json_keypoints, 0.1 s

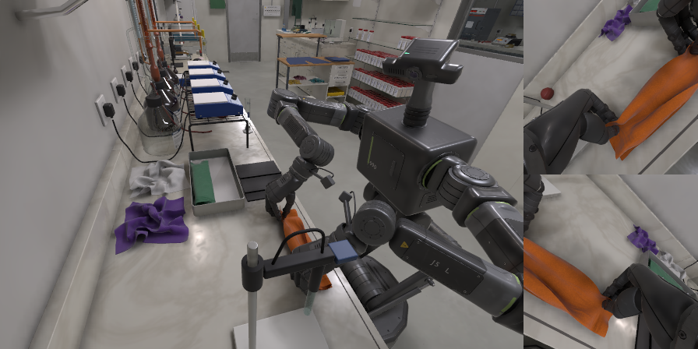R 471 59 22, -3 -1 -100, 100 4 -3, 1, tips 15 33 125, 21 50 125, 3 50 127, -13 47 122, -27 49 110. L 474 265 21, -3 0 -100, -97 24 3, 1, tips 15 -34 125, 21 -50 125, 4 -50 126, -12 -47 122, -28 -50 109. Base. Camera 675 561 547, -23 -79 -57, -96 26 2
{"right": {"points": [474.7, 59.5, 141.5, 460.2, 58.4, 21.9, 481.6, 59.1, 21.2], "thumb": [14.6, 33.5, 125.4], "index": [21.3, 49.7, 125.5], "middle": [2.9, 50.1, 126.8], "ring": [-12.6, 47.0, 121.9], "little": [-27.1, 48.7, 109.6]}, "left": {"points": [478.2, 264.3, 140.5, 464.4, 267.0, 20.8, 484.6, 262.1, 20.2], "thumb": [14.8, -33.9, 125.0], "index": [20.9, -49.8, 125.5], "middle": [4.4, -49.8, 125.8], "ring": [-12.3, -46.8, 121.8], "little": [-28.0, -49.5, 108.7]}, "base": [0.0, 0.0, 0.000]}

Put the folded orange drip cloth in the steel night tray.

{"right": {"points": [473.8, 58.0, 155.7, 460.7, 57.3, 36.0, 480.7, 58.1, 35.5], "thumb": [15.7, 49.5, 120.7], "index": [20.6, 43.4, 123.0], "middle": [3.9, 43.9, 123.9], "ring": [-12.5, 47.4, 121.8], "little": [-27.0, 49.5, 109.5]}, "left": {"points": [475.0, 264.7, 155.5, 462.8, 266.7, 35.7, 482.3, 261.9, 35.3], "thumb": [16.5, -47.7, 121.0], "index": [20.4, -42.5, 122.7], "middle": [4.7, -45.7, 123.9], "ring": [-12.3, -46.7, 121.8], "little": [-27.9, -49.4, 108.7]}}
